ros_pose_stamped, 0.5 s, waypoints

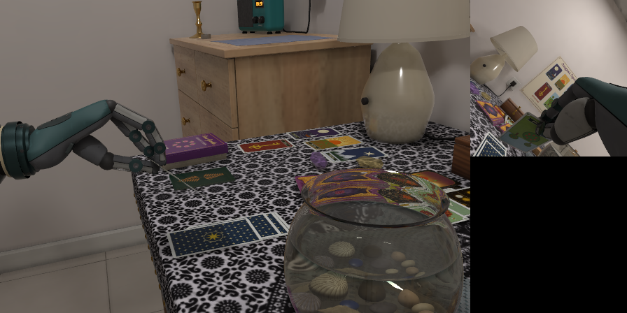R 524 -293 120, 63 -49 -61, 55 -27 79, 0, tips 15 39 124, 21 49 125, 5 52 125. Base. Camera 224 -718 290, 69 65 -32, 67 -74 -6
pose: {position: {x: 0.5240, y: -0.2932, z: 0.1200}, orientation: {x: 0.778, y: 0.445, z: 0.168, w: 0.411}}
gripper: {position: 0.0000}
thumb: {thumb_x: 0.0153, thumb_y: 0.0390, thumb_z: 0.1244}
index: {index_x: 0.0214, index_y: 0.0488, index_z: 0.1252}
middle: {middle_x: 0.0046, middle_y: 0.0523, middle_z: 0.1251}
base: {forward: 0.0000, left: 0.0000, turn_left: 0.000}

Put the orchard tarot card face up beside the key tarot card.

pose: {position: {x: 0.5683, y: -0.2758, z: 0.1463}, orientation: {x: 0.616, y: 0.654, z: -0.138, w: 0.416}}
thumb: {thumb_x: 0.0164, thumb_y: 0.0482, thumb_z: 0.1216}
index: {index_x: 0.0204, index_y: 0.0416, index_z: 0.1225}
middle: {middle_x: 0.0039, middle_y: 0.0501, middle_z: 0.1238}
base: {forward: -0.0003, left: 0.0000, turn_left: 0.000}
